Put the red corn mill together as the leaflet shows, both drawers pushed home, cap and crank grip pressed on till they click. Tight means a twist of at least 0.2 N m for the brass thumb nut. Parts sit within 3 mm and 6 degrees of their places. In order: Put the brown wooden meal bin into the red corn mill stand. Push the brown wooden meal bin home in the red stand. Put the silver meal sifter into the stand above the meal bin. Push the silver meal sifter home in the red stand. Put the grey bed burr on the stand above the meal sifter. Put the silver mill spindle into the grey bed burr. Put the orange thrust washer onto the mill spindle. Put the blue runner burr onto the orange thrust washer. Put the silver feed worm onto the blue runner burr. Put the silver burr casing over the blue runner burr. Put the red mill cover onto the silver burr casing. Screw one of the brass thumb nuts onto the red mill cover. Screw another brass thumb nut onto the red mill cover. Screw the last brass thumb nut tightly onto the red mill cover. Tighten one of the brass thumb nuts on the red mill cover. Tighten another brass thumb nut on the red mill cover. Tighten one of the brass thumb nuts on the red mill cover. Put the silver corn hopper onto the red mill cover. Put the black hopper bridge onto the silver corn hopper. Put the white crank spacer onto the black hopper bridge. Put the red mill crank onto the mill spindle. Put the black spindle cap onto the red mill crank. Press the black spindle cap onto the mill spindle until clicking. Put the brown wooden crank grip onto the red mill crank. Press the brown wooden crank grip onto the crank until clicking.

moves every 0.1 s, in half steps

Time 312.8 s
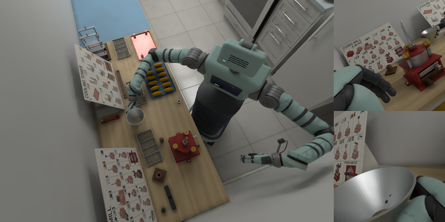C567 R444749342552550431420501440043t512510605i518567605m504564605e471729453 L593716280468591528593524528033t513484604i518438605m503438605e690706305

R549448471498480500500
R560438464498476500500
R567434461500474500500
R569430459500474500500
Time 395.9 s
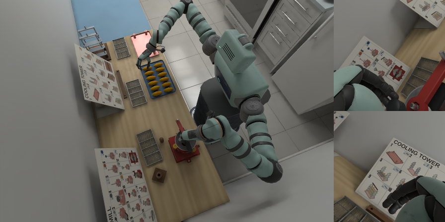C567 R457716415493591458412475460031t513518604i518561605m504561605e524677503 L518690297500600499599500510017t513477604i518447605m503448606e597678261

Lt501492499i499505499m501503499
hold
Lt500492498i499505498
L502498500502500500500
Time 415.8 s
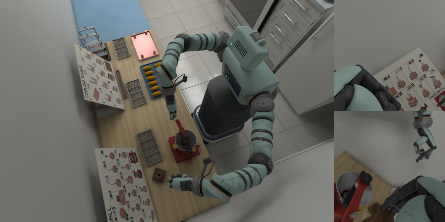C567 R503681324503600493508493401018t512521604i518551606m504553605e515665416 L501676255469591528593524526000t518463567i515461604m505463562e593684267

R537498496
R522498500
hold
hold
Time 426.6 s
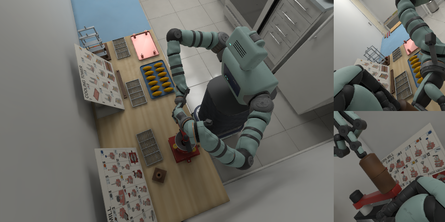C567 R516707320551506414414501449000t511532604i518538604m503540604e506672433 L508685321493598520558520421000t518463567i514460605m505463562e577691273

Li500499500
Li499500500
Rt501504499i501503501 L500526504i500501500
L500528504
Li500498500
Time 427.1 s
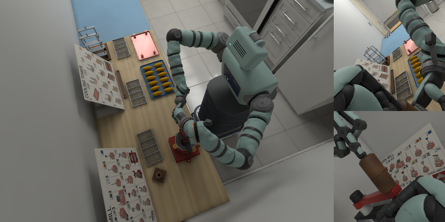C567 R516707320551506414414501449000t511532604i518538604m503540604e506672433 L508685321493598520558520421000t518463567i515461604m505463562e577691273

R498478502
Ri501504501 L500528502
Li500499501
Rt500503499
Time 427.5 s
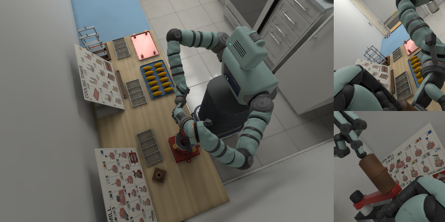C567 R516707320551506414414501449000t511532604i518538604m503540604e506672433 L508685321492598520558521421000t518463567i515460604m505463562e577691274

R498482502 L502526502i499498501
R500486502 L502518502i499500500
R500488502503500506500 L502512504i500499500
R500492504 L502506504i500501500
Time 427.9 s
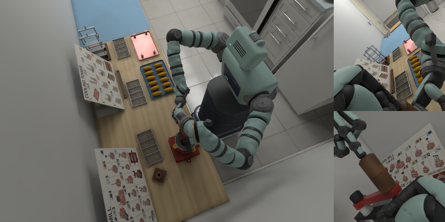C567 R516707320551506414414501449000t511532604i518539604m503540604e506672433 L508684321493598519558520421000t518463567i515460604m505463562e577690274

R500496504 L502502502
R502502502 L502496502i499498501
R502502502 L502486502i500499500
L502472504i499498500
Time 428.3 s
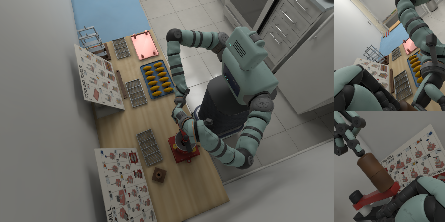C567 R515707320551508414414500449000t511533604i518540605m503540604e506672433 L508683320493598519558519421000t518463567i514460605m505463562e577689274

R504500502i501502500 L502462504i500499500
R508500501500504500500t501503499 L502460504i500499501
R508500499500506500500 L502460502
R506502499i500502500 L502460502
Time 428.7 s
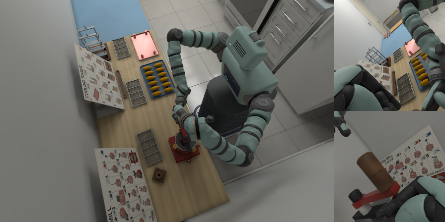C567 R516708319549508413413500451000t511533604i519540605m503540604e507671432 L508675321494598518558519421000t518463567i515461604m505463562e575684276

R504504500 L502470502
R502504502t500503499 L502486504
R500504504
R502504502
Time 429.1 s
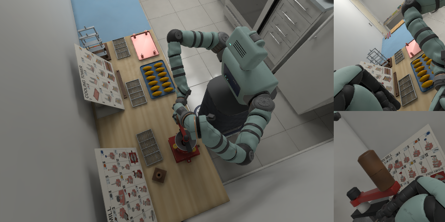C567 R516709319549508413413500451000t511533603i518540605m503540604e506672431 L508672321493598518558519421000t518463567i515460604m505463562e574681277

R502506502e498506496
R502508504
R499506508t501504499 L502496502
R496502514
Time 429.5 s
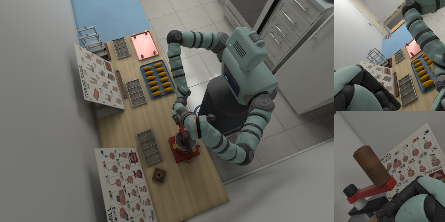C567 R516711320548508413413500451000t511533603i518540605m503540604e506672431 L508672320493598518558519421000t518463567i515460604m505463562e574681277

R491498525i500501500
R484494536
R479492542
R482494538
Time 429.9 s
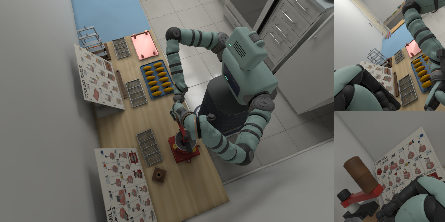C567 R512711326548508413413500451000t511533604i518540605m503540605e504673438 L508672321493598518558519421000t518463567i515460604m505463562e574681277

R487494529
hold
hold
Rt501503499
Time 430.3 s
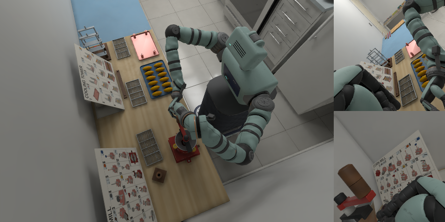C567 R510711330549508413413500451000t511533604i518540605m503540605e504674442 L508672321493598518558519421000t518463567i515460604m505463562e574681277

hold
L507500493500496500500
L515508475500488500500
L521516454500480500500
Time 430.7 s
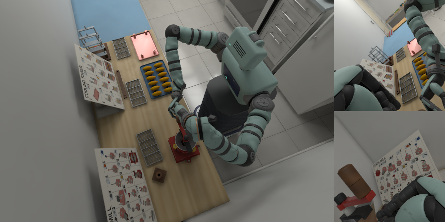C567 R510711330549508413413500451000t511533604i518540605m503540605e504674442 L509673318493598518561519423000t518463567i515460604m505463562e577682275

L529522437500472502500
L532522433500470502500
L526520443500474500500
L521518456500480498500
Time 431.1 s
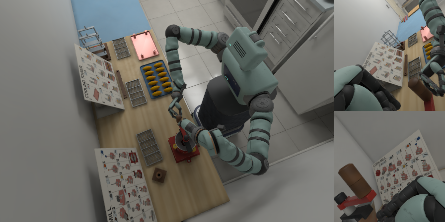C567 R511711330549508413413500451000t511533604i518540605m503540605e504674442 L515678304488598516576520438000t518463567i515460604m505463562e591686268

L515520470498486500500
L510522481498490500500
L505526491500494500500
L504532496500496500500e505526494
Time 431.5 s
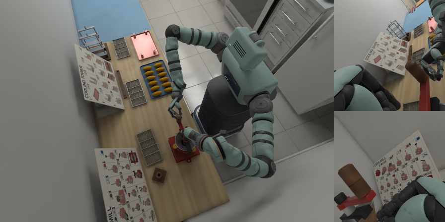C567 R510711330549508413413500451000t511533604i518540605m503540605e504674442 L517684298487598515581520444000t518463567i515460604m505463562e598689265

L502538500e507526495
L502534504e504520496
L502526504
L502516502
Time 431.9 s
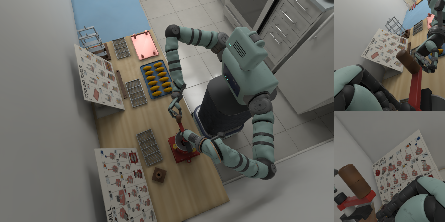C567 R510711330549508413413500451000t511533604i518540605m503540605e504674442 L517692298487598515581519445000t518463567i515460604m505463562e600693264

L502508502
Ri500502500 L504502502
L506502503
R502498502 L506502501
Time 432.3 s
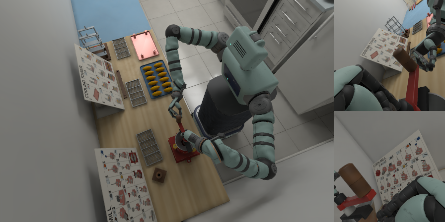C567 R511711330549508413413500451000t511533604i518540605m503540605e504674442 L518693298486598515581520445000t518463567i515460605m505463562e601694264

L506502501
Ri501501500 L506502501
Li499500500
L500500500
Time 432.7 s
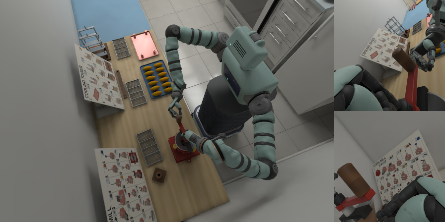C567 R511711330549508413413500451000t511533604i518540605m503540605e504674442 L519693298486598515581520445000t518463567i514459605m505463562e602694264

L498496500i500501500
L500490500i500502499
L502484502
L502470504i500501500
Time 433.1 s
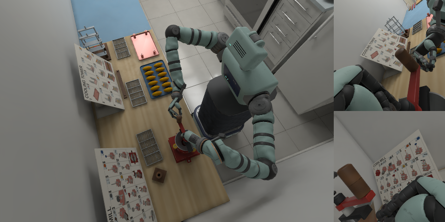C567 R510711330549508413413500451000t511533604i519539605m503540605e504674442 L518692297487598515581519445000t518463567i515462604m505463562e601693264

L504454504
L502448502
L502452502i500498501
L502466502
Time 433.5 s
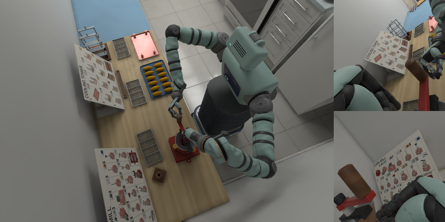C567 R511711330549508413413500451000t511533604i519539605m503540605e504674442 L518682297487598515581519445000t518463567i515461604m505463562e598688265

Li500499500
hold
hold
R500494522t500499501i500506502m500504502 L515492492
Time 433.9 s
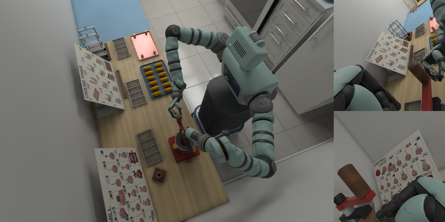C567 R511711330549508413413500451000t511533604i519540605m503540605e504674442 L518680297487598515581519445000t518463567i515462604m505463562e597687265

R495490546t500481503i502522504m499522504 L530486479i500499501
R493486568t500462501i503541502m498536503 L548480469
R491484583t501460498i501542498m501542499e506498587 L559476458
R489482595t501471496i499529496e515504596 L566474449i499499501
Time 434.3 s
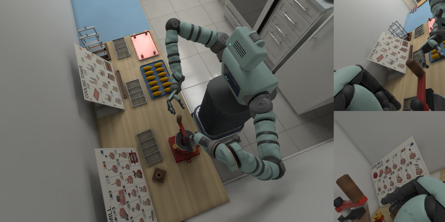C567 R508709343548508413412500452058t511503606i521574608m502573608e505673457 L528677290486598515581520445000t518463567i515461604m505463562e607685264

R489482599i497516496m502517497e522512607 L568474447
R489482601i498509497e532518612 L564480451
R487482601e540524609 L555486458e528502499
R488484593 L542492468e497528494
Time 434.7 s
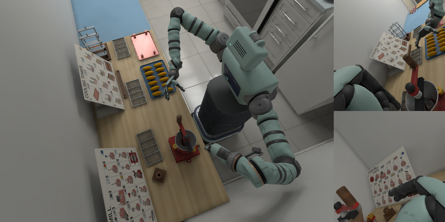C567 R505705365548508413412500452081t512489603i518587605m504590606e512675481 L541673279486598515581520445000t518463567i515461604m505463562e618683264

R489486579t501500500i500502499 L531496477e477538491
R491490559 L516500486e475528493
R496492540
R502494520
